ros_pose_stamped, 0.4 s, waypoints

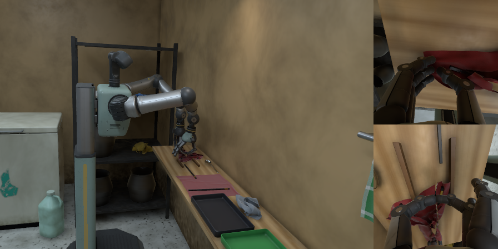R 491 -84 49, -14 0 -99, -99 1 14, 0, tips 0 -8 129, 23 78 145, 0 6 131, -23 78 145. L 514 159 25, 1 3 -100, 2 -100 -3, 2, tips 0 10 144, 23 -9 147, 0 -10 147, -23 -9 146. Base. Camera -90 -1903 691, 29 93 -23, 96 -29 6
right_pose: {position: {x: 0.4906, y: -0.0843, z: 0.0493}, orientation: {x: 0.702, y: -0.709, z: -0.050, w: 0.048}}
right_gripper: {position: 0.0000}
right_thumb: {thumb_x: 0.0000, thumb_y: -0.0078, thumb_z: 0.1291}
right_index: {index_x: 0.0230, index_y: 0.0776, index_z: 0.1448}
right_middle: {middle_x: 0.0000, middle_y: 0.0063, middle_z: 0.1306}
right_ring: {ring_x: -0.0230, ring_y: 0.0777, ring_z: 0.1455}
left_pose: {position: {x: 0.5135, y: 0.1594, z: 0.0247}, orientation: {x: -1.000, y: -0.010, z: -0.008, w: 0.017}}
left_gripper: {position: 0.0024}
left_thumb: {thumb_x: 0.0000, thumb_y: 0.0104, thumb_z: 0.1443}
left_index: {index_x: 0.0230, index_y: -0.0094, index_z: 0.1465}
left_middle: {middle_x: 0.0000, middle_y: -0.0097, middle_z: 0.1465}
left_ring: {ring_x: -0.0230, ring_y: -0.0091, ring_z: 0.1461}
base: {forward: 0.0000, left: 0.0000, turn_left: 0.000}

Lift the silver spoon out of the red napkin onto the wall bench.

right_pose: {position: {x: 0.4912, y: -0.0837, z: 0.0487}, orientation: {x: 0.702, y: -0.709, z: -0.050, w: 0.048}}
right_thumb: {thumb_x: 0.0000, thumb_y: -0.0009, thumb_z: 0.1231}
right_index: {index_x: 0.0230, index_y: 0.0784, index_z: 0.1449}
right_middle: {middle_x: 0.0000, middle_y: -0.0029, middle_z: 0.1252}
right_ring: {ring_x: -0.0230, ring_y: 0.0776, ring_z: 0.1455}
left_pose: {position: {x: 0.5114, y: 0.1621, z: 0.0147}, orientation: {x: -1.000, y: -0.009, z: -0.003, w: 0.017}}
left_gripper: {position: 0.0106}
left_thumb: {thumb_x: 0.0000, thumb_y: 0.0189, thumb_z: 0.1483}
left_index: {index_x: 0.0230, index_y: -0.0082, index_z: 0.1456}
left_middle: {middle_x: 0.0000, middle_y: -0.0085, middle_z: 0.1464}
left_ring: {ring_x: -0.0230, ring_y: -0.0095, ring_z: 0.1460}
